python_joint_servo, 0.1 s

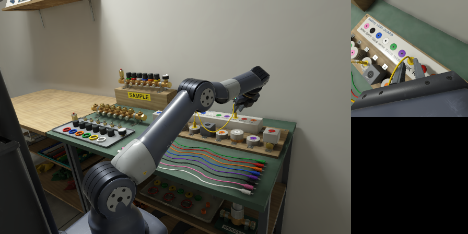R joints 18 66 20 35 81 -72, 769 -102 972, 37 48 -80, 79 -61 0, 24. Torso joints 431. Base. Camera -235 -432 1362, 77 53 -37, 54 -84 -8
arm.servo_j([0.321, 1.156, 0.351, 0.613, 1.419, -1.264])
arm.gripper.move(0.024)
torso.move(0.431)
base.move(0.000, 0.000, 0.000)

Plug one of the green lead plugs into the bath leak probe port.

arm.servo_j([0.324, 1.020, 0.472, 0.588, 1.422, -1.226])
